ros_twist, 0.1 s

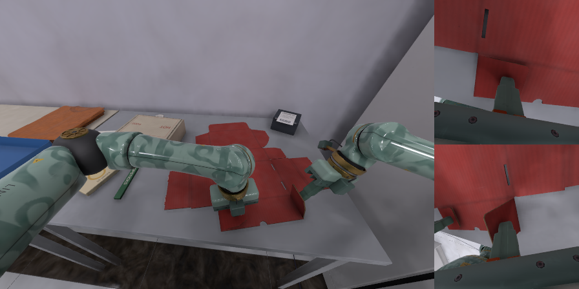R 437 -250 62, -5 38 -92, 13 -91 -38, 0. L 409 -53 22, 2 -12 -99, 13 -98 12, 0. Base. Head 0 40. Camera 213 0 443, 76 0 -64, 0 -100 0

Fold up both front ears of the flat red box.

right_twist: {linear: {x: -0.014, y: 0.120, z: -0.070}, angular: {x: -0.42, y: -0.09, z: 0.00}}
right_gripper: {position: 0.000}
left_twist: {linear: {x: 0.000, y: 0.000, z: 0.000}, angular: {x: 0.00, y: 0.00, z: 0.00}}
left_gripper: {position: 0.000}
cmd_vel: {linear: {x: 0.000, y: 0.000}, angular: {z: 0.00}}
head: {pan: 0.00, tilt: 0.00}
